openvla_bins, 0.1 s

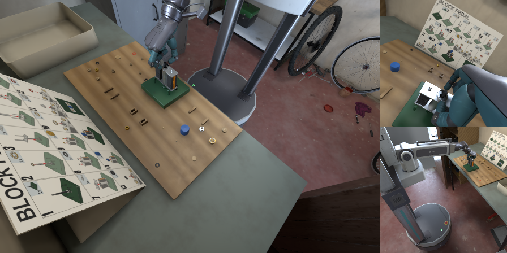R -81 -196 565, 4 61 79, -73 56 -39, 9, tips 17 27 104, 18 69 106, 7 32 70, -7 29 64, -17 31 56. Base. Camera 1325, 11 -49 -86

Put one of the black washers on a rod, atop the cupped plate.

129 126 123 128 128 128 19 128 127 128 128 130 128 128 128 128 128 128 128 128 128 128 128 128 128
